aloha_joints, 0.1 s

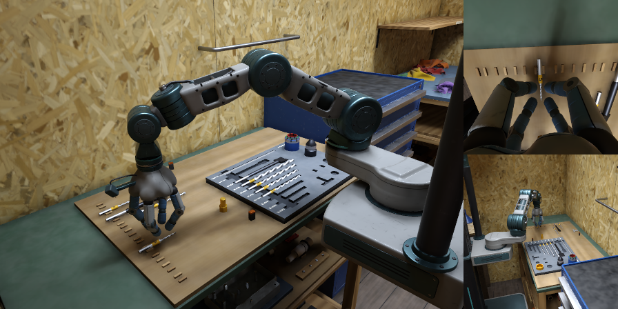R joints 10 -72 54 60 0 66 110, 459 422 67, 0 0 -100, 68 -74 0, 26, tips 0 -22 158, 23 0 157, 0 23 158, -23 0 158. Torso joints 579. Base. Camera -178 757 567, 67 -62 -42, -69 -73 -3
[0.174, -1.264, 0.949, 1.050, 0.000, 1.148, 1.919, 0.16, 0.000, -0.022, 0.158, 0.023, 0.000, 0.157, 0.000, 0.023, 0.158, -0.023, 0.000, 0.158, 0.579, 0.000, 0.000, 0.000]

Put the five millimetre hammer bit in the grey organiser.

[0.162, -1.254, 0.967, 1.043, 0.001, 1.137, 1.904, 0.14, 0.000, -0.020, 0.157, 0.020, 0.000, 0.156, 0.000, 0.019, 0.157, -0.019, 0.000, 0.157, 0.579, 0.000, 0.000, 0.000]
